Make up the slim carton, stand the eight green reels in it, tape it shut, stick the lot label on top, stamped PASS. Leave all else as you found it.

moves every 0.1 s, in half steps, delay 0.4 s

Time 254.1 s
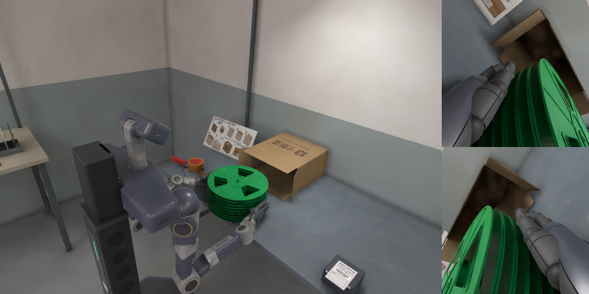C527 R544722531468501595592523531030t555604574i526643597m504654602r483644598l460623585e473737432 L504722575592500460461477411028t555396574i527356597m504349606r482355597l460376584e400737511

R478498519i500499501 L518498474497506499500t499500500m499503503l500502502
R477498517t499500501l501497504 L518498474t499500501m499501500r500502502
R476496515503492501500m500499501 L516496475498510496500t501501502m499504503l500503504
R478492514504492500500t500499503i500498502l501495506 L513494474500510496500m498501500r500503503l501504504
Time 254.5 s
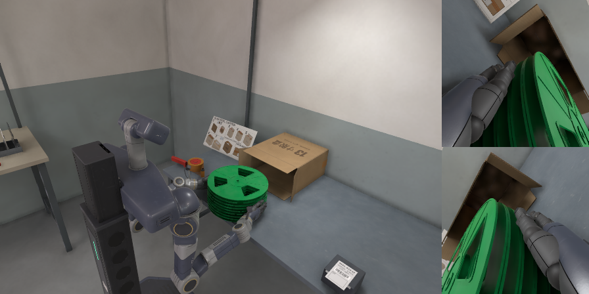C527 R542722534470501595593523529030t555604574i527644596m504654602r483645597l459625582e472737431 L507722572593501463464478409030t555396574i527356597m505346602r482354596l460374582e400737510

R475488514507492496500t499499503i500498503r500498503l501495506 L511490471502510495500t500501502m498504503r500503504l501504505
R475482512508492493500t501498503l502495506 L510482472504510491500t500501502m499502500l501505506
R474476510510490492500t501498503i501497503m501498502l503494508 L509476470506510490500m500504502r502503504l502505506
R474472510510490492500t502497503i501497503r502496505l504494508 L510474472506510490500m500502500r503504505l503506507
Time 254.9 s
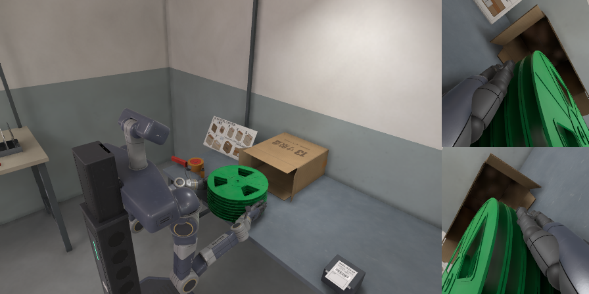C527 R542722534472501596594522527030t555605572i527645595m504654601r482646595l459626580e471737431 L507722572593501464465478409030t556395573i527356596m505345601r482354595l459374581e400737509

R481478515t502497503l504493509 L516478475m500499497l504506508
R487484521m501499502l505493508 L523484480t502502503m501496494r503505506l505506508
R487490523503490501500t502498503m500501500r502496504l505493509 L526490481499510498500m501499500
R484494520501490502500t503498502l505493508 L523492480m501499501r503505506l505506508
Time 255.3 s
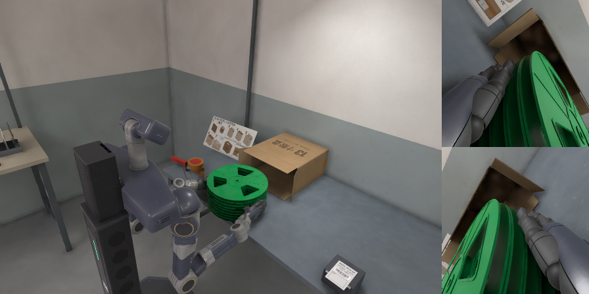C527 R541721534472499596594518527029t554605573i526644596m504654601r481647595l458625581e470737431 L507721571593499464465482408028t555395573i527356596m503347602r480353595l457375581e400737507

R478492519r502497504l505493508 L519492476t502502503m500500502r503506506l505507508
R476490518t502498502m499497503l505492509 Lt501502503m500501503l506508509
Rt502498502 L515490473
Rl506492509 Lt499502503r503505506
